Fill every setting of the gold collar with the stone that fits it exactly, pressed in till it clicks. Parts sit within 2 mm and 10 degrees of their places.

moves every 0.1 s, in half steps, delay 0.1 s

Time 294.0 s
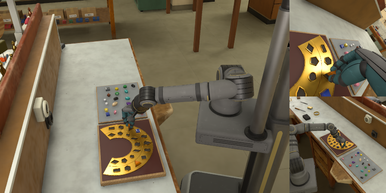C535 R482692477500600500436500576005t513528605i520547606m505545606e578634455

hold
hold
R501502502503496501500
R500506504505494502500
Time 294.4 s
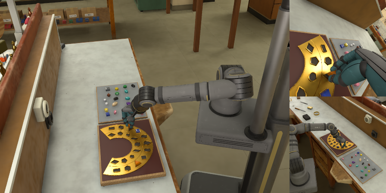C535 R482692477500600500436500576005t513528605i520547606m505545606e578634455

R500510504505494502500
R500512504
R501514502
R501512502
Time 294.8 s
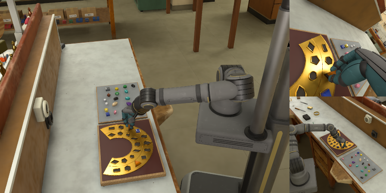C535 R482694477499600503433498574005t513528605i520547606m505545606e579635455

R499508503
hold
hold
R499502503t500505499i499497499m500498500
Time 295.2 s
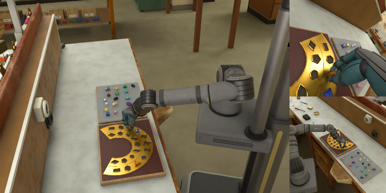C535 R482695477499600503433497574005t513528605i520547606m505545605e579635454

R501500502t500501500i500501500m500500501
Rt500499500m500501500
R501498502t500499500i500502500m500502500
Rt500498500i500502500m500503500
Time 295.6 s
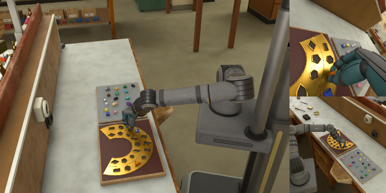C535 R482695477499600503433497574008t513527606i521549606m505545605e579635454

R498492501t500497500i500503500m500504500
R498484501494500496500t500494499i500508499m500511500
R501474502488500493500t500496499m500511500
R513478499483500488500t500498499i499504500m500506500
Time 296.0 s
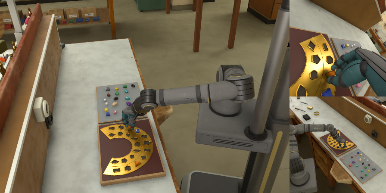C535 R482693477500600501433499574018t513523605i521554605m505553605e578633456

R524488495483500488500e504472514
R522496494489500490500t500501500m500499500
hold
R503500501
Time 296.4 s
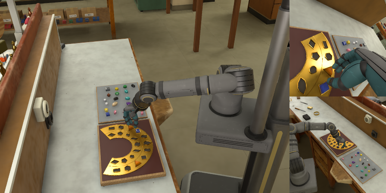C535 R485691476507599493434510574022t513522604i520557605m505556605e579629458

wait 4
R499498503
R500498504
hold
hold
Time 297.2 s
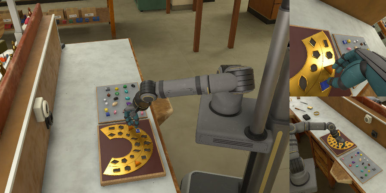C535 R486691476507599492434511574021t513523605i520556605m505556605e579629458

hold
R498504501
R498510501
R498514501
R498516501
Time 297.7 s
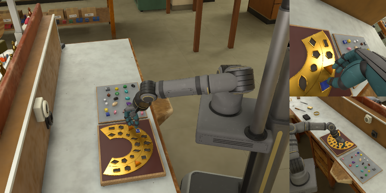C535 R485692476507599492434510574021t513523605i520556605m505556605e579629457

R500518500
R500522500
R502524499i501502501
R502524499
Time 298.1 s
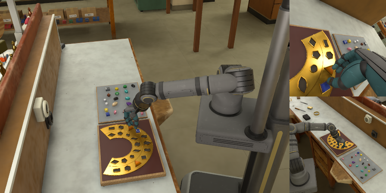C535 R485692476506600493434509574020t513523605i519554604m505556605e578630457

Ri501504502
Ri501505502
Ri502506503
Ri502507503
Ri502508503
R503520496t500498500i502511503m500501500
R503504496i502512503
R502488499t500499500i502513503
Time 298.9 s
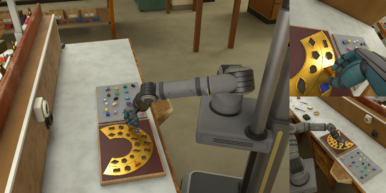C535 R485692477505600493434509574020t513522605i520553604m505557605e579630457

R496482511499498498500i501513502m500501500
R490482531500496500500i501510501
R483486559501496502500i499498499
R476488582503494501500i499493499
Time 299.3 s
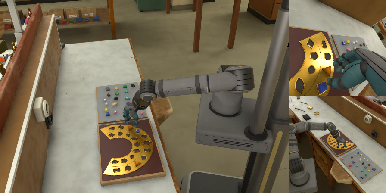C535 R484690479506600493433509573028t513521605i521566607m505558605e578627459

R469492605503494501500i499493499
R464496621504494503500e449476533
R462500630504494503500e443476538
R462500632504494503500e437478545
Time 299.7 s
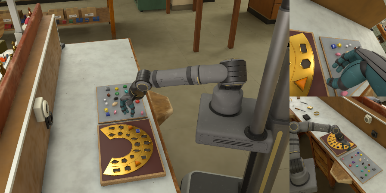C535 R479689497506600495430508571024t513521605i520558606m505558605e569623464

R462500632502494504500e435476555
R462500632503494505500
R461500633504494505500
R461500633504494505500
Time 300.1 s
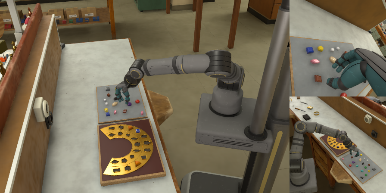C535 R472689520504600497427505568024t513521605i520558606m505558605e557619475

R461502633504494503500
R463506630502494504500
R467512619503494505500
R470516602503494505500
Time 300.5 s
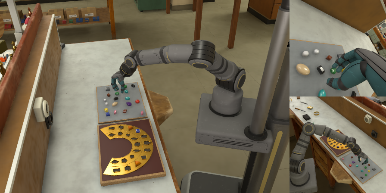C535 R465690543503600499425503566024t513521605i520558606m505558605e546617489

R478520576503494505500
R484522551502494504500
R493516528
hold
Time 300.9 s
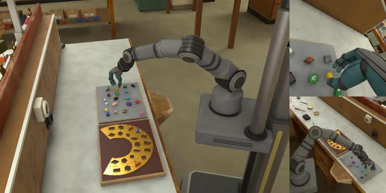C535 R461693556501600500422500563024t513521605i520558606m505558605e541618498

hold
R500500500
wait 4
R502500499
hold
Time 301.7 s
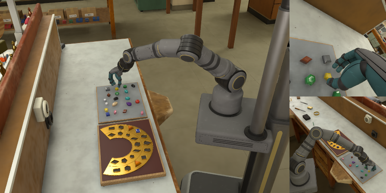C535 R461694557500600500422500563024t513521605i520558606m505558605e541618498

hold
hold
R501508502
R501518502
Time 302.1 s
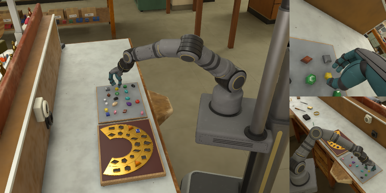C535 R461694556500600500422500563024t513521605i520558606m505558605e542618498

R502524504
R501524502
R501520502
R500514500
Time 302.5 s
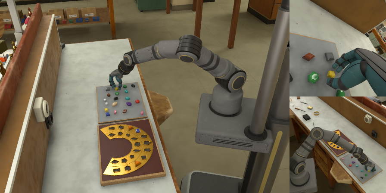C535 R461698556500600500422500563024t513521605i520558606m505558605e540619499

R499508503
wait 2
Rt500503500i500496500m500497500
Rt500505500i500494500m500495500
Ri500494500m500495500
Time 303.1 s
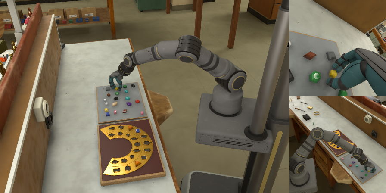C535 R461699557500600500422500563022t513522605i520557606m505556605e540620499

Rt500505500i500493500m500495500
Rt500505500i500493499m500495500
Rt500505500i500492499m500495500
Rt500501500m500495500
